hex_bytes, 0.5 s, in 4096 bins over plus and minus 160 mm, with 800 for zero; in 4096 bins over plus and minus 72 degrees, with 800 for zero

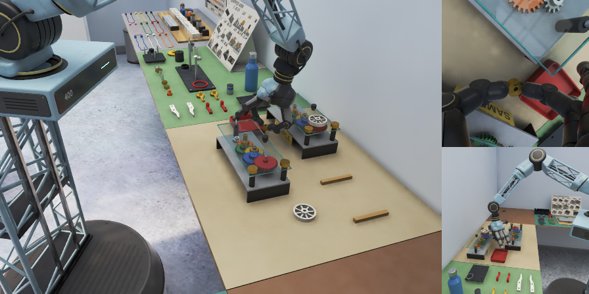R 148 606 1059, -22 97 7, -82 -23 52, 16, tips 0 -21 157, 30 97 175, 0 18 161, -30 95 176. Base. Camera 666, 0 54 84, 100 0 0

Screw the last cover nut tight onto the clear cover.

80782F758800800800FD68008008008008008008007F47F2800800800800800800
